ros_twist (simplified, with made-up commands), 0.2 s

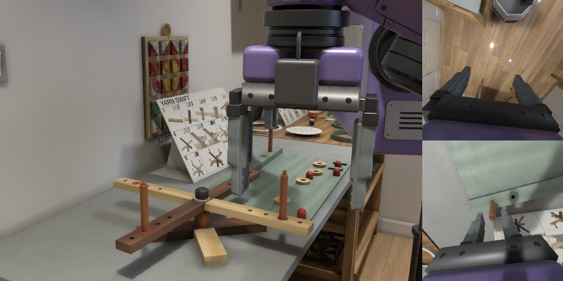R 254 -807 138, 0 0 -100, 42 91 0, 38. L 260 500 354, 0 0 -100, -98 21 0, 94. Base. Camera 295 887 490, 11 -96 -24, -99 -11 0

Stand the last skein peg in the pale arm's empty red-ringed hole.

right_twist: {linear: {x: 0.002, y: -0.001, z: -0.040}, angular: {x: 0.00, y: 0.00, z: 0.00}}
right_gripper: {position: 0.038}
left_twist: {linear: {x: 0.000, y: 0.000, z: 0.000}, angular: {x: 0.00, y: 0.00, z: 0.00}}
left_gripper: {position: 0.094}
cmd_vel: {linear: {x: 0.000, y: 0.000}, angular: {z: 0.00}}
